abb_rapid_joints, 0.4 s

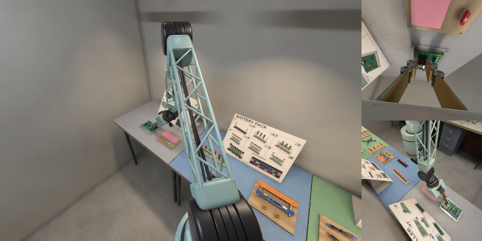R joints 38 55 114 134 37 11, 814 -421 59, 70 0 -71, 0 100 1, 25. Torso joints 191. Base. Camera 36 144 833, 51 -60 -62, -76 -65 0
MoveAbsJ [37.7,55.2,114.2,133.9,36.8,11.3], vmax, fine, tool0;
g_MoveTo 25.5;
Set_torso [190.9];
Set_base [0.0,0.0,0.0];

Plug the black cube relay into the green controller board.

g_MoveTo 40.5;
Set_base [-0.1,0.0,0.0];
